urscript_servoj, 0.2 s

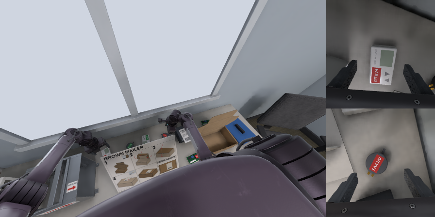R joints 5 3 10 76 -49 -72 -37, 473 -209 101, 9 19 -98, 96 -27 4, 84. L joints 42 28 -55 44 -61 -32 94, 524 285 75, 0 0 -100, 18 -98 0, 84. Torso joints 932. Base. Camera 126 -28 877, 57 -24 -79, -38 -92 0
servoj([0.0911, 0.0490, 0.1760, 1.3280, -0.8572, -1.2571, -0.6372]) # right
rq_move(60) # right
servoj([0.7259, 0.4887, -0.9526, 0.7637, -1.0585, -0.5563, 1.6437]) # left
rq_move(60) # left
set_torso([0.932])
set_base([0.000, 0.000, 0.0000])

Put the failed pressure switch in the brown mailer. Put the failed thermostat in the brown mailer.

servoj([0.1485, 0.0808, 0.1493, 1.2003, -0.9091, -1.2244, -0.7274]) # right
servoj([0.7263, 0.4882, -0.9526, 0.7620, -1.0585, -0.5558, 1.6429]) # left
set_base([0.000, 0.000, 0.0002])
